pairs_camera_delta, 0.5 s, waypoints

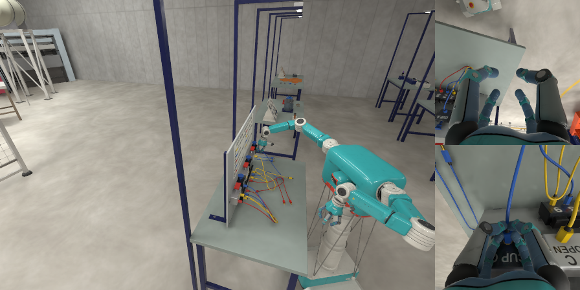R 398 56 1998, -14 83 54, -91 10 -40, 12, tips 0 -9 123, 8 0 123, 0 16 123, -17 0 122. L 580 400 1134, -19 85 49, 65 48 -59, 44, tips 0 28 123, 29 0 123, 0 -29 123, -29 0 123. Base. Camera 1230, -2 -88 -48

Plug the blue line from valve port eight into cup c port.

R: position x=+4 y=+1 z=-1 rotation rx=+0.4 ry=+0.2 rz=+0.9 grip=-12 thumb thumb_x=+0 thumb_y=+31 thumb_z=-26 index index_x=-39 index_y=+0 index_z=-40 middle middle_x=+0 middle_y=-38 middle_z=-34 ring ring_x=+39 ring_y=+0 ring_z=-35 | L: position x=-3 y=+0 z=+1 rotation rx=-0.1 ry=+0.1 rz=-0.2 grip=+1 thumb thumb_x=+0 thumb_y=+0 thumb_z=+0 index index_x=+0 index_y=+0 index_z=+0 middle middle_x=+0 middle_y=+0 middle_z=+0 ring ring_x=+0 ring_y=+0 ring_z=+0 | base forward=+0 left=+0 turn_left=+0.0
